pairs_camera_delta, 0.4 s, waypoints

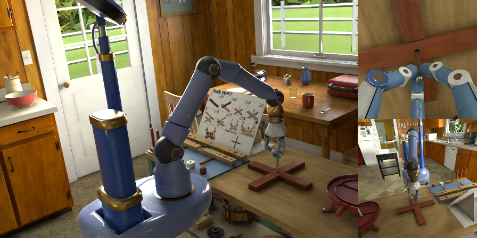R 420 151 1657, 11 94 31, 99 -8 -14, 4, tips 0 -8 146, 10 6 146, -9 5 146. Base. Camera 1617, -11 -94 -31

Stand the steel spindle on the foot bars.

position x=-1 y=+5 z=+0 rotation rx=+0.8 ry=+0.4 rz=-1.3 grip=-1 thumb thumb_x=+0 thumb_y=+14 thumb_z=-8 index index_x=-21 index_y=-9 index_z=-14 middle middle_x=+20 middle_y=-10 middle_z=-13 | base forward=+0 left=+0 turn_left=+0.0
